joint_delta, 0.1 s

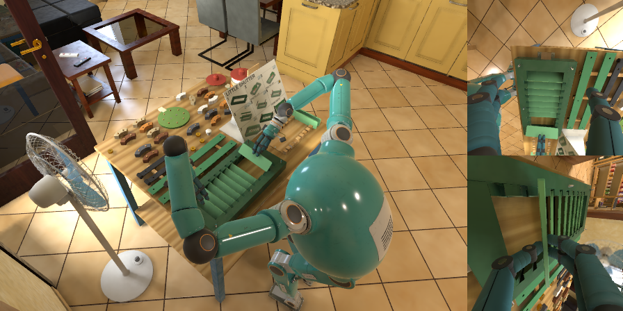R joints 141 98 -114 140 120 -26 -33, 393 -95 97, 14 74 -66, 6 65 75, 2, tips 0 -10 144, 12 9 146, -12 9 146. L joints 151 96 -90 104 -58 105 37, 437 315 244, -2 -10 -99, 99 -11 -1, 126, tips 0 75 145, 12 -74 147, -12 -74 147. Torso joints 336. Base. Camera -60 744 1122, 39 -55 -74, -82 -57 0

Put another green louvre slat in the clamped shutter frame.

R498489493501476515524498t500524485i500480489m500479489 B500500500
